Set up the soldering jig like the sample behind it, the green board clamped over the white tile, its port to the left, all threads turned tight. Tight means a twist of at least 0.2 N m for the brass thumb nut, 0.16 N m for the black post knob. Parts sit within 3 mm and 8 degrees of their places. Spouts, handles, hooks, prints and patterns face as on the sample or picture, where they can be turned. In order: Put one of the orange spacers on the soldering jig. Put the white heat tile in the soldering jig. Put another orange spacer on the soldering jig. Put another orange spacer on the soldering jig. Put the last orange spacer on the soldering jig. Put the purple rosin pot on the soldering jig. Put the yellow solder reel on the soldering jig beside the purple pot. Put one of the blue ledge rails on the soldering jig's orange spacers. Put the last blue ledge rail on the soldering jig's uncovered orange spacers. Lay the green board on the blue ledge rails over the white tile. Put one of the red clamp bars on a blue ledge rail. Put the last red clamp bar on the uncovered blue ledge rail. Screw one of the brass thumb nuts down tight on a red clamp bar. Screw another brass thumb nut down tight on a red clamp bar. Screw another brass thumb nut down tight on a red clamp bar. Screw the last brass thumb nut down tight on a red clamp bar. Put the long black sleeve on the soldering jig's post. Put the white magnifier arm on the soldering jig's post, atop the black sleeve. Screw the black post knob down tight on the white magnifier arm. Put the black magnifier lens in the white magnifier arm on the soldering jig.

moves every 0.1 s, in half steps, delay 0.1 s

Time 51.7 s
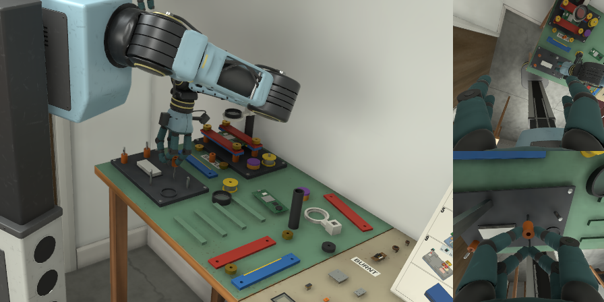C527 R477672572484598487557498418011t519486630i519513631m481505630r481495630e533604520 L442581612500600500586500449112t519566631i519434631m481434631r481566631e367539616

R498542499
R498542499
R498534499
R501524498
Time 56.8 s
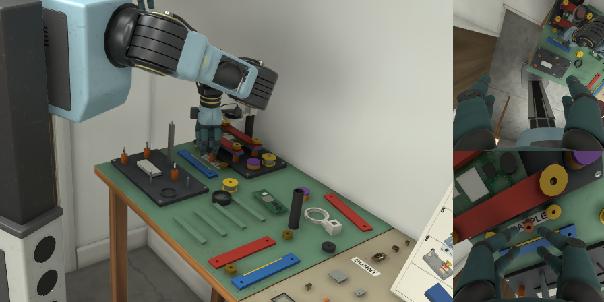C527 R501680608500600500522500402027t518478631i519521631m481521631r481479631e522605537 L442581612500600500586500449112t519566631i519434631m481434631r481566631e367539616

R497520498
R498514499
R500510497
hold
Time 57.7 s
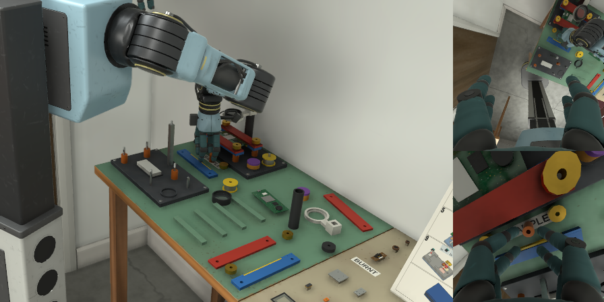C527 R501684607500600500522500402026t518479631i519521631m481521631r481479631e521606537 L442581612500600500586500449112t519566631i519434631m481434631r481566631e367539616

Rt500504500i500495500m500496500r500505500
Rt500504500i500495500m500496500r500505500
Rt500504500i500495500m500496500r500505500
Rt500499500i500499500m500496500r500505500
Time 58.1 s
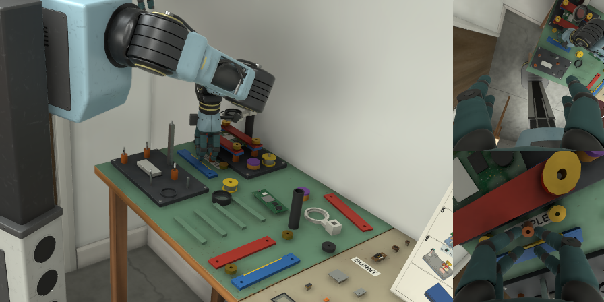C527 R501684607500600500522500402015t518484631i519515631m481516631r481485631e521606537 L442581612500600500586500449112t519566631i519434631m481434631r481566631e367539616

Rm500496501r500505500
Ri500500499m500496500r500505500
Rm500496500r500505500
Rm500495500r500505500
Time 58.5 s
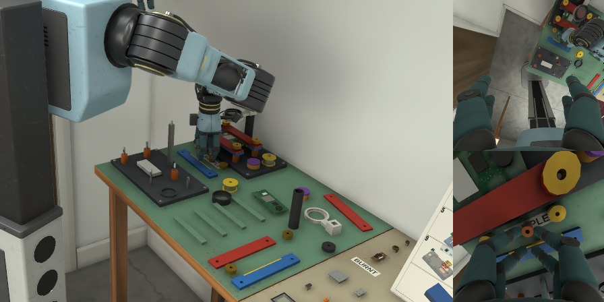C527 R501684607500600500522500402016t518483631i519515632m481512631r481491631e521606537 L442581612500600500586500449112t519566631i519434631m481434631r481566631e367539616

Rm500495500
Rm500495500
Rt500504499i500494498m500494497r500507497
Rt500512496i500483493m500484492r500518491
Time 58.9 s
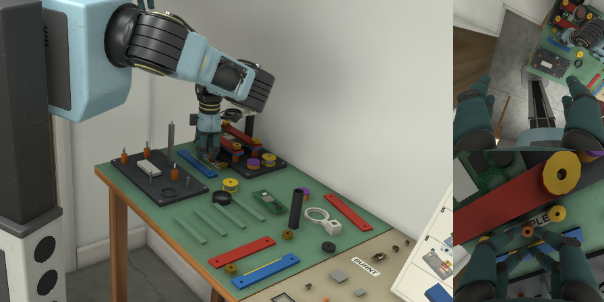C527 R501684607500600500522500402017t518483631i519515631m481508632r481494632e521606537 L442581612500600500586500449112t519566631i519434631m481434631r481566631e367539616

Rt500518492i500473486m500475484r500527483
Rt500518491i500473485m500474483r500528481
Rt500518492i500473485m500474483
Rt500517493i500472485r500527482
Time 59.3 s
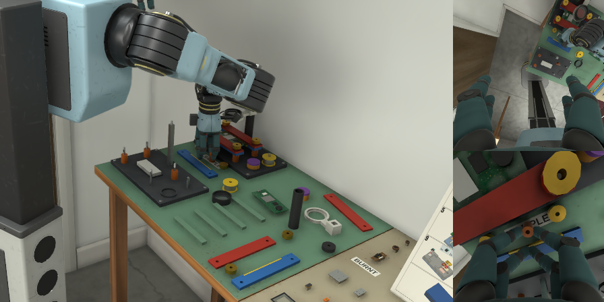C527 R501684607500600500522500402011t518486630i519513630m481506631r481496631e521606537 L442581612500600500586500449112t519566631i519434631m481434631r481566631e367539616

hold
hold
hold
hold
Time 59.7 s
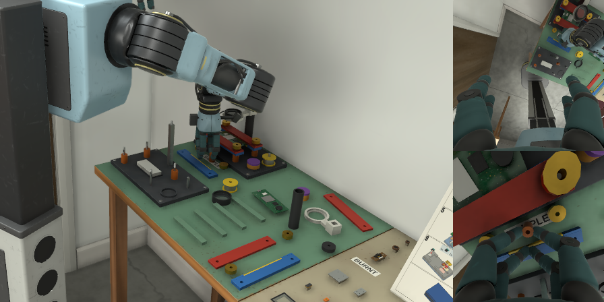C527 R501684607500600500522500402011t518486630i519513630m481506631r481496631e521606537 L442581612500600500586500449112t519566631i519434631m481434631r481566631e367539616

R500498497
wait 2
R500482497
R501466493
R499450476
R496442451
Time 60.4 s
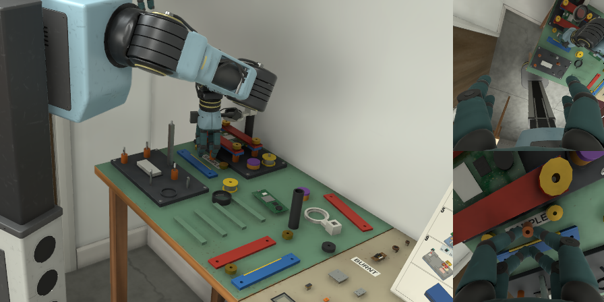C527 R501681607500600500522500402011t518486630i519513630m481506631r481496631e522606537 L442581612500600500586500449112t519566631i519434631m481434631r481566631e367539616

R488438419
R476436392e558472426
R458436375
R440438369
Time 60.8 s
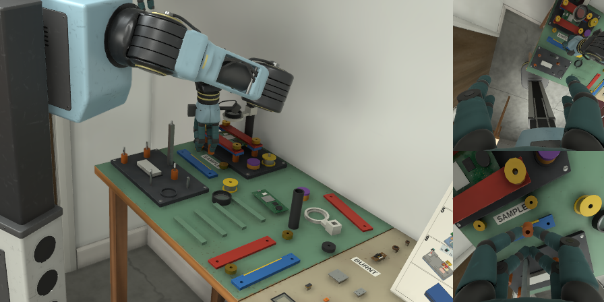C527 R499672595500600501522501402011t518486630i519513630m481506631r481496631e530602528 L442581612500600500586500449112t519566631i519434631m481434631r481566631e367539616

R422444372497498500500
R406448380
R391456393
R381466406
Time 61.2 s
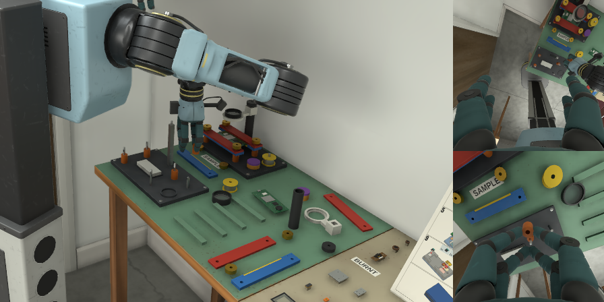C527 R487663576501600501522501403011t518486630i519513630m481506631r481496631e536599518 L442581612500600500586500449112t519566631i519434631m481434631r481566631e367539616

R379482425
R385498442
R406518461
R431534478
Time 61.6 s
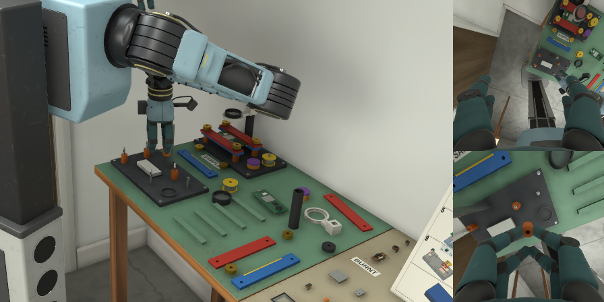C527 R469660564501600500522500403011t518486630i519513630m481506631r481496631e533603521 L442581612500600500586500449112t519566631i519434631m481434631r481566631e367539616

R457540487
R479538494
R491526495
R497514498
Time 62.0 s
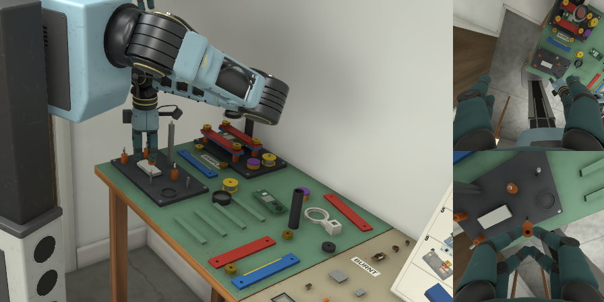C527 R462666562500600499522499403011t518486630i519513630m481506631r481496631e528608525 L442581612500600500586500449112t519566631i519434631m481434631r481566631e367539616

hold
hold
hold
R500504500
R500510500
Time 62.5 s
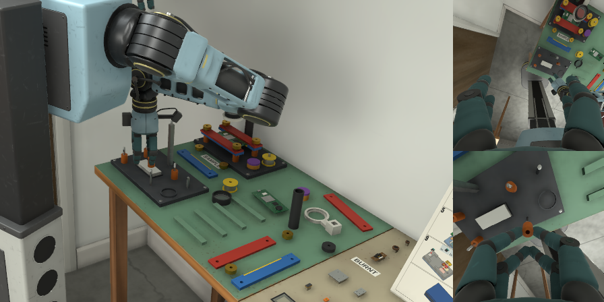C527 R462667562500600500522500403011t518486630i519513630m481506631r481496631e528609525 L442581612500600500586500449112t519566631i519434631m481434631r481566631e367539616

R500514500
R498516499
R498518499
R498518499
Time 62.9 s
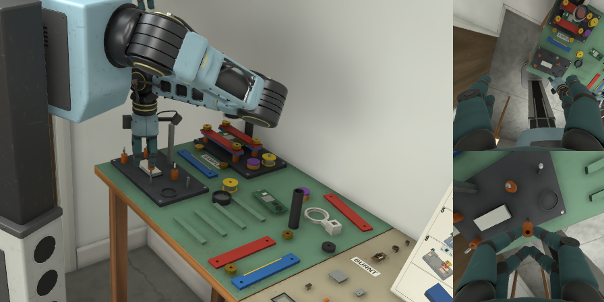C527 R462670562500600500522499403011t518486630i519513630m481506631r481496631e528609525 L442581612500600500586500449112t519566631i519434631m481434631r481566631e367539616

R500522500
R501526498
R500534497
R500542497
